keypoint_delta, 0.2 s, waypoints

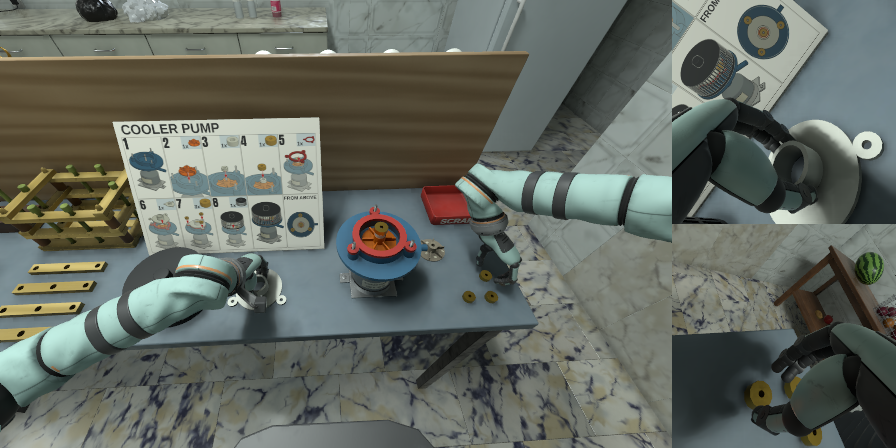R 341 516 312, 0 100 -1, 59 0 -81, 34, tips 13 16 104, 20 63 106, 6 62 105. L -165 530 285, 0 100 0, -13 0 -99, 36, tips 12 -14 105, 20 -62 105, 5 -62 106. Base. Head -2 41. Camera 551, 0 76 65, 100 -1 0

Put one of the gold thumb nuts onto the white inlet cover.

R501507500503499496498499504t499500500i500500500m500500500 L500484501502501516498501484t501483497i499507499m500507498
